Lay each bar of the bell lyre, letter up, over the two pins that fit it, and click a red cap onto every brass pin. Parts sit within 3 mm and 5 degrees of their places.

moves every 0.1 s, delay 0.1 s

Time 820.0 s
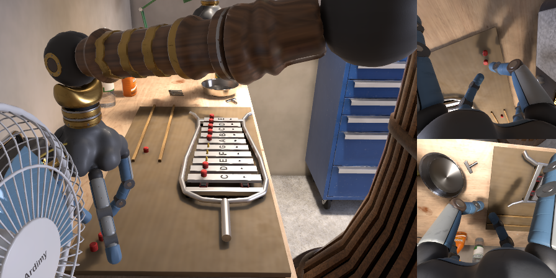C527 R501583568500600500433500426023t500479679i643500660m500521679r355500658e578515639 L446609392500600500409500459024t500521679i646500658m501478679r354500658e540515349

hold
hold
L501503500
L502507499
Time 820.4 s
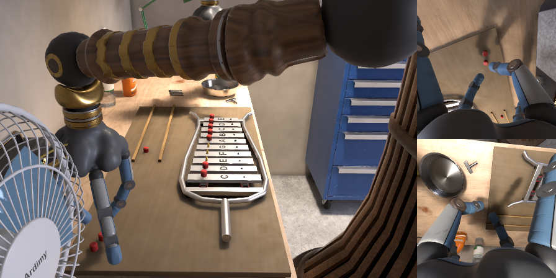C527 R501583568500600500433500426023t500479679i643500660m500521679r355500658e578515639 L446609392499600500409499459024t500521679i646500657m501478679r354500658e540515349

L502512499
L502515499
L502516499
L502514500
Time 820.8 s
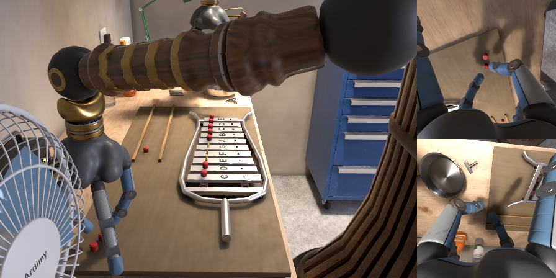C527 R501583568500600500433500426023t500479679i643500660m500521679r355500658e578515639 L447616391500600500409500459024t500521679i646500657m501478679r354500658e540518350

L501511500
L501508500
L501505500
L501503500
